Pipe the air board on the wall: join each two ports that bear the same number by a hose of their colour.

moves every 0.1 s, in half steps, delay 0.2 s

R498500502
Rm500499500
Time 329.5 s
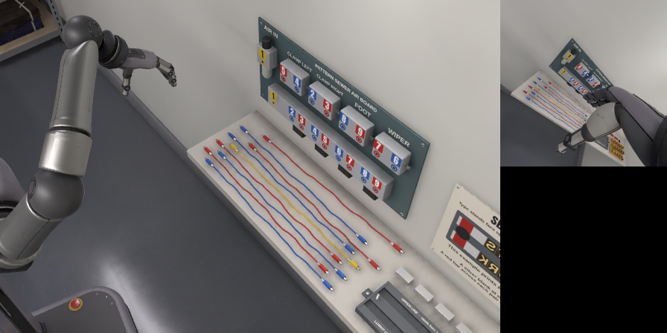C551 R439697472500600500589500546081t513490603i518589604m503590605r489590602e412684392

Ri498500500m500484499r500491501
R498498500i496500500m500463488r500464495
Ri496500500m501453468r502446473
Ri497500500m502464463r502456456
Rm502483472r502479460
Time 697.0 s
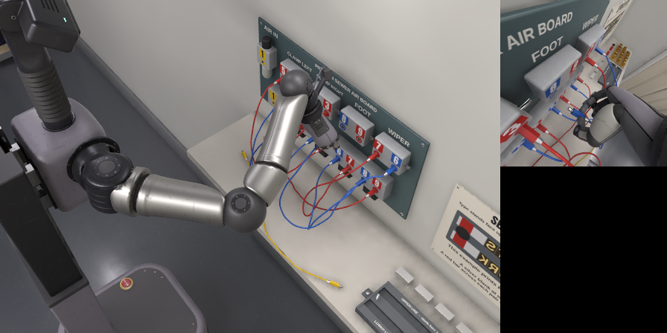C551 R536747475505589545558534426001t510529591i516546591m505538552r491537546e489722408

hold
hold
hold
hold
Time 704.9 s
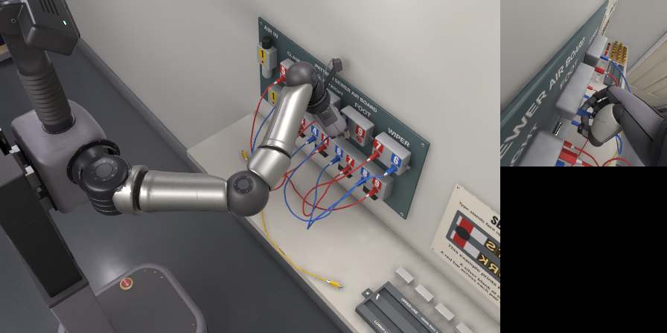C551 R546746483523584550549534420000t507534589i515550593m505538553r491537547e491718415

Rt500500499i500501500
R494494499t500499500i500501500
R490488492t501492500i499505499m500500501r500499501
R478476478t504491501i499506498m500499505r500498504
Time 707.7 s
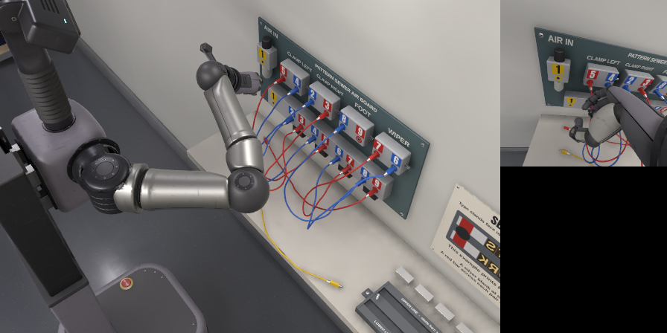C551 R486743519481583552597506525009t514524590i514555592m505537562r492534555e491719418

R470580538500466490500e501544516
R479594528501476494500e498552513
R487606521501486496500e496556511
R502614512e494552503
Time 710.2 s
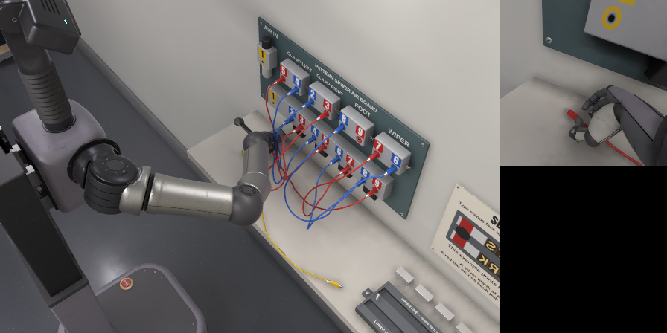C551 R502810531473585545586500551009t514524590i514555592m505537562r492534555e487747428

hold
hold
Rt500503500i500496500
Rt501504500i501495500
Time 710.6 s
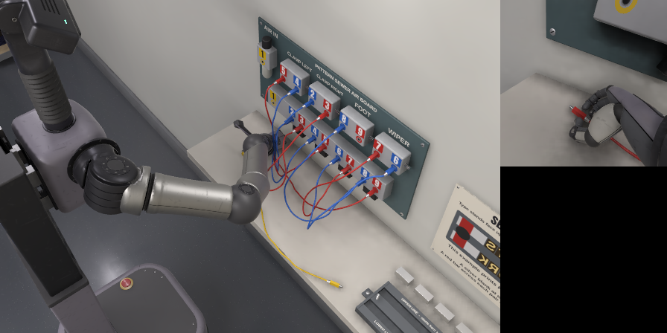C551 R502813532473585545586500551009t514524590i514555592m505537562r492534555e486748430

Rt500504500
Ri501495500
Ri500495500
Rt500497500i500499500
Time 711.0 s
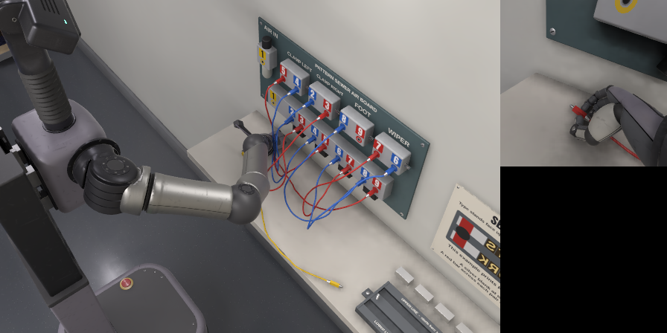C551 R502813532473585545586500551004t515527590i515551592m505537562r492534555e486748430

Rt501506496i501493495m500500499r500500499
Rt502516491i503486489m500500497r500500497
Rt503522487i504482486
Rt503518489i504484489m500500497
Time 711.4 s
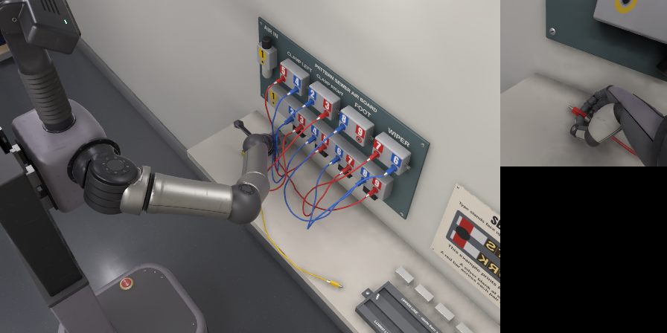C551 R502813532473585545586500551002t515528589i516547591m505537561r492534555e486748430

R498498500t502516492i503485492m500500497r500500498
R496486501t502512494i502489494r500500498
R493472497t501510495i502490495m500500497r500500498
R487460494r500500498
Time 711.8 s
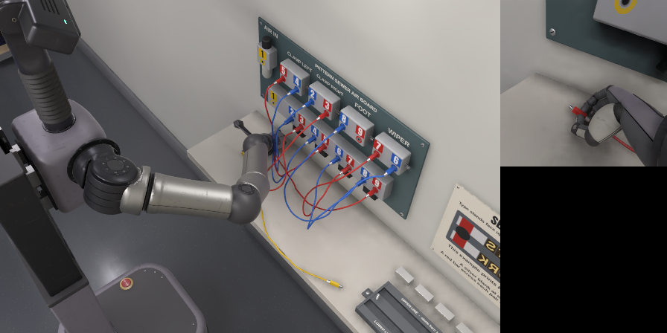C551 R502813532473585545586500551000t515529590i516547591m505537558r492534552e486748430

R482456489t502509495i502491495m500500498r500500498
R484468489m500500498r500500498
R491482494r500501498
hold
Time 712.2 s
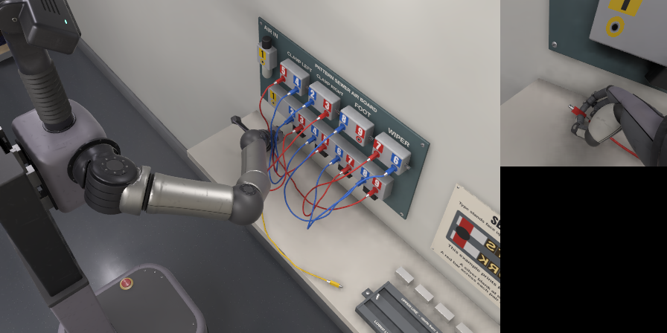C551 R500806530473585545586500551000t515529590i518547591m505537555r492534549e488745427

Rm500501499
hold
Rr500501499
R491498495
R482496489500502500500e495512483
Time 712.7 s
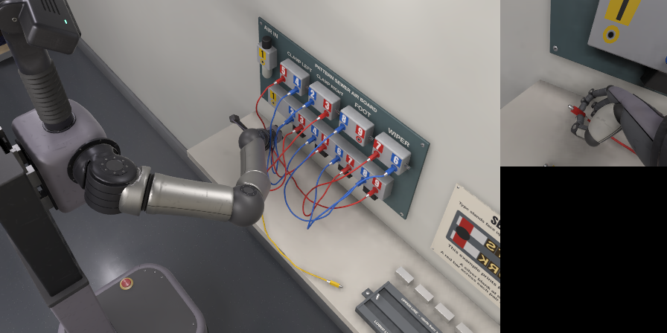C551 R499806530473585545586500551001t515529590i519547591m505538553r492535548e488745426

R463496472500506502500
R441496455499512504500
R424496436497520507500
R413494424495528507500
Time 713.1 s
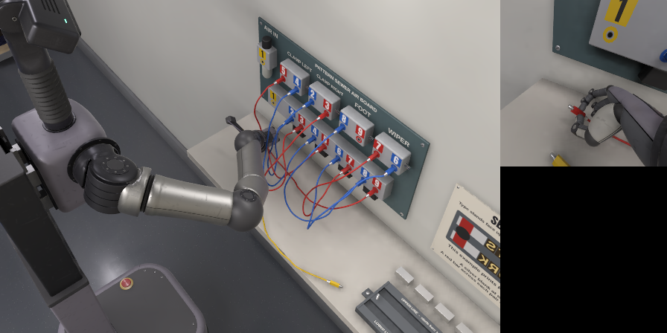C551 R496805527473585546587500550001t515529590i519547591m505538553r492536547e487746424

R414494414495534509500t503511494i499490493e485516438
R416494405496538511500t503513493i499488492e481516438
R427494397494540511500t503515491i501486490e480512434
R440494389494540511500t503517490i504485490e480500430
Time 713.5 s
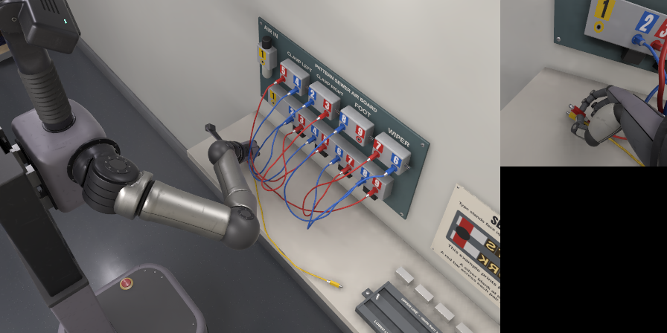C551 R482805514477585548594506535001t515529590i516547591m505538553r492536547e486748414

R459496383494538511500t503519488i504483488e478488423
R481500381494538513500t503521486i505481486e477476417
R505502381494538513500
R529506385494538511500
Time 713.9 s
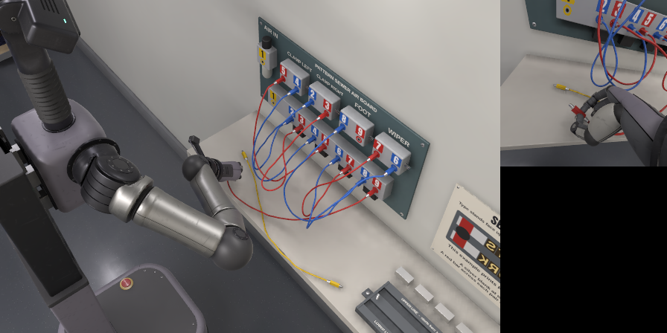C551 R473804495483585550598513512001t516529590i516547591m505538553r492536547e482749402

R545506388494538511500t502519487i504483487
R558504392494538511500t502515491i503486491m500501499r499501499
R564498391494538511500t501511494i502490494m500501498
R564492393494538511500t501509495i502492495m500500499
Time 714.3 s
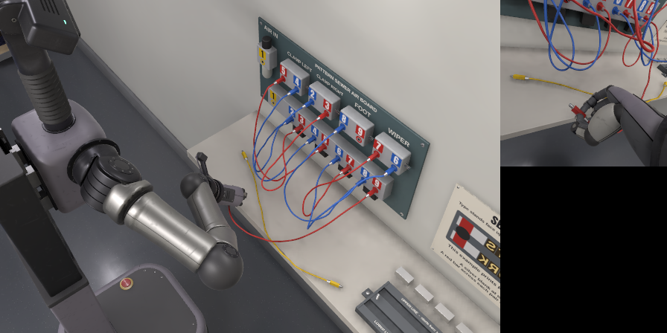C551 R478805475488585551597520489000t516529590i515547592m505538553r492536547e477742388

R564484391494538511500i501491494
R564478393494540511500
R565468399494540511500
R565454407494540511500e451442462
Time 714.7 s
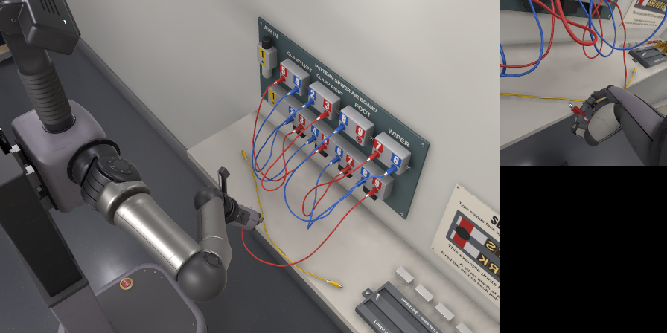C551 R489803457494586550591526467001t516529590i515547592m505538552r491537546e471730376

R564436424494538511500e456448467
R561416443494538511500e466460478
R559402463494538511500e479478487
R556392484494540511500e500496500
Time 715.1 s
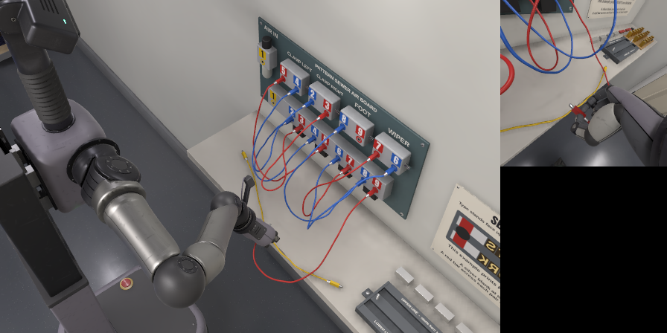C551 R501795441500588548579530446001t516529590i515547592m505538552r491537546e462719368

R555388502494540511500e523510514
R554388517494538513500t501510495i502490494m500500501r500500501
R554394529494534511500t502513493i503488492
R556400541496530511500t502515491i503486490
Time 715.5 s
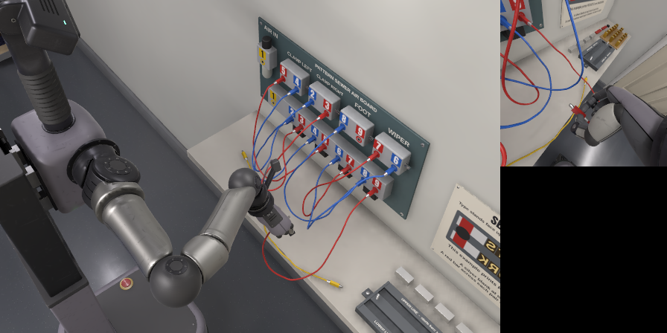C551 R512775438505589544559533427001t516529590i516547592m505538552r491537546e463718369

R562410550495522507500t502517490i503484488
R567418559497514505500t502519488i504483487
R573430566t503521486i505481484
R578440574e566502596
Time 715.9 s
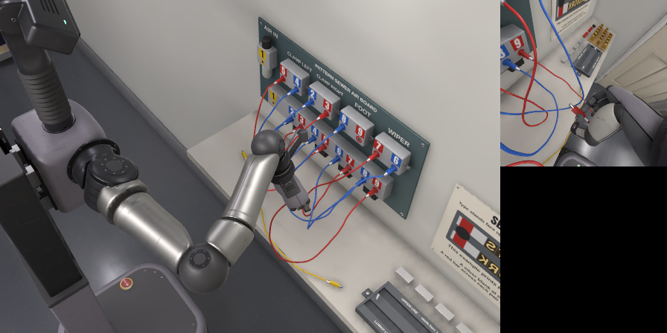C551 R521761444506591542547534419001t516529590i516547592m505538553r491537547e472723377

R583452577t503522486i505479484e558490599
R583462577t503522485e548486597
R573474566e538490591
R554484551
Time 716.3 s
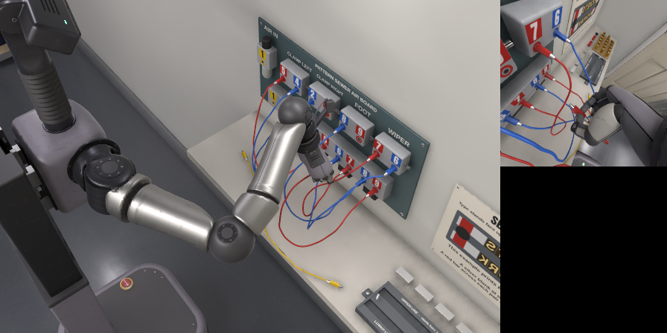C551 R535751456506591541545534418000t516530590i515547592m505538553r491537547e484724393

R534492533
hold
Rt502521486i505481485
Rt502517490i504484489m500500499r500500499
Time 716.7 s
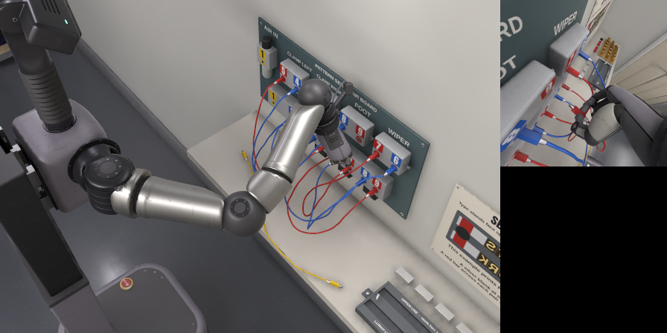C551 R544748465506591541545534418000t516530591i515547592m505538553r491537547e489723407

Rt501512493i503488492
Rt500511494i502489493
hold
Rt501511494
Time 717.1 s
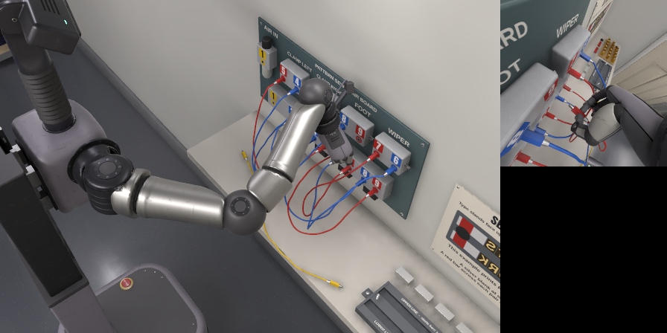C551 R544748465507591541546534418000t516529591i515547592m505538552r491537546e489723407

hold
hold
hold
hold
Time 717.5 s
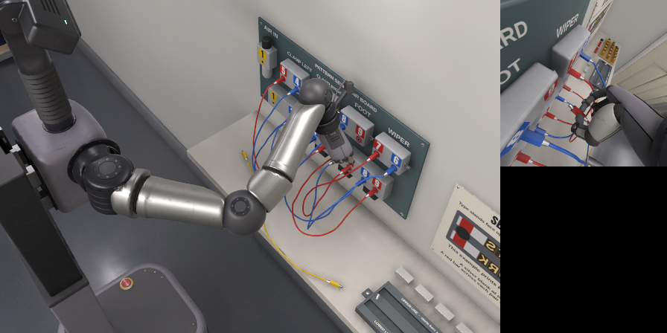C551 R544748465507591541546534418001t515529590i518547592m505538552r491537546e489723407

hold
hold
hold
hold
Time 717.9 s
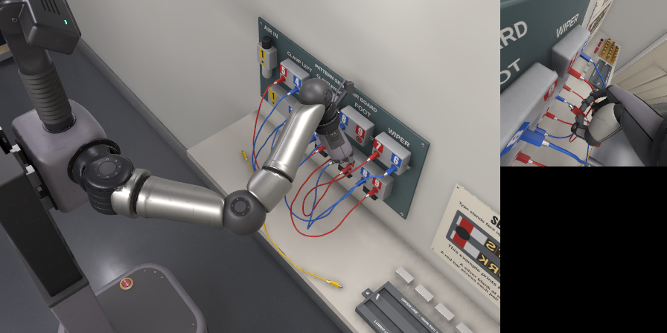C551 R544748465507591541546534418001t515529590i518547592m505538552r491537546e489723407

R507496507502490498500
R517492513503478495500
R523490516505470493500
R525492516505470493500
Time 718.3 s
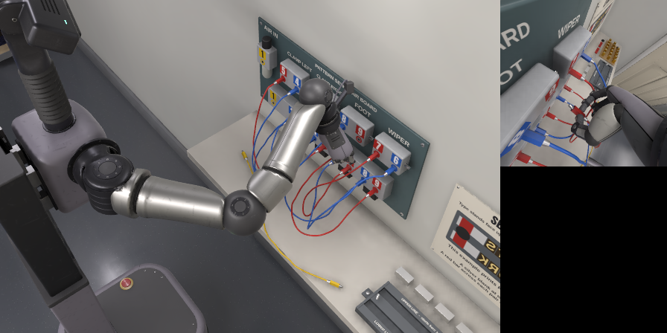C551 R545748465506591542548534419001t515529590i518547592m505538552r491537546e489723407

R516494511503478495500
hold
hold
hold
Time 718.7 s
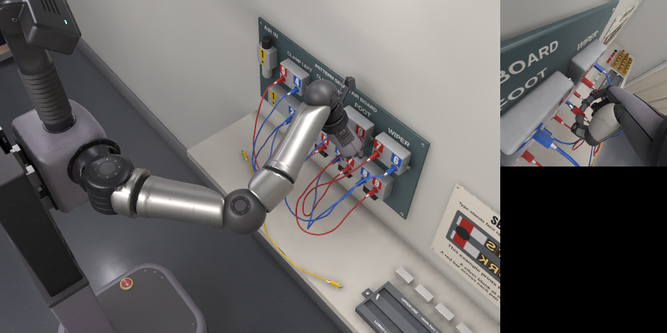C551 R549747467502590544561534429001t515529590i518547592m505538552r491537546e489722407

hold
R498498500
hold
R498500502500502500500
R501502506500506500500
R503502508500508498500
R508502511500508498500
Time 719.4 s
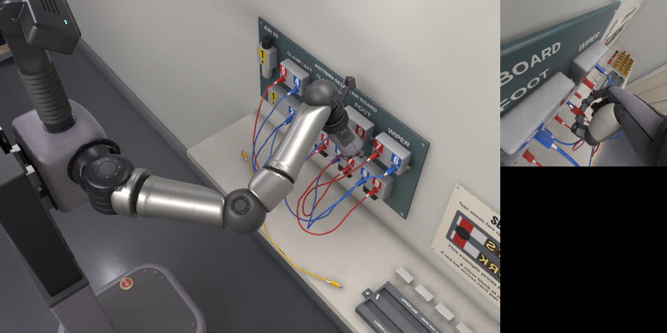C551 R549747468502589545561534429001t515529590i518547592m505538552r491537546e489722407

R508500513493506493500t503511495m500500501r500500501
R508498511485504486500
R506496509476502480500
R504494510473500476500t503512494i501487491
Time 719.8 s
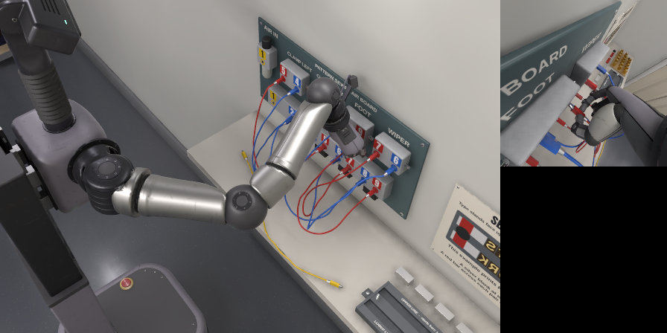C551 R551748469506590542559531425001t515529590i518547592m505538552r491537546e490722410

R504494511469500473500t503515492i501485489
R504496511468500471500t503517491i502484488
R504496510473500472500t504519488i504482486
R504496510478500479500t505521486i505481484
